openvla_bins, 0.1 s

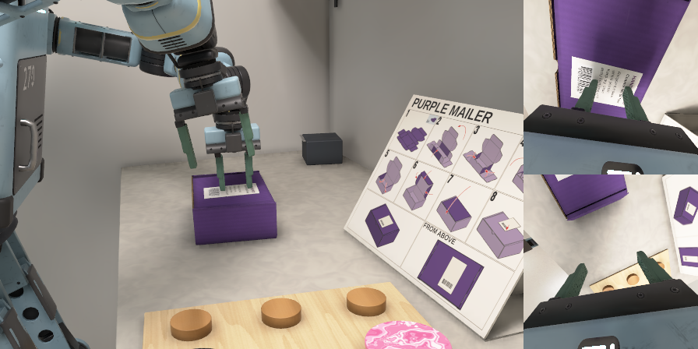R -68 -34 889, 21 94 27, 98 -20 -6, 90. L -55 18 1113, 6 96 27, 99 -9 11, 46. Base. Camera 397, -4 -96 -26

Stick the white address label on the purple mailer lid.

128 128 128 128 128 128 208 124 127 127 128 128 128 106 128 128 128
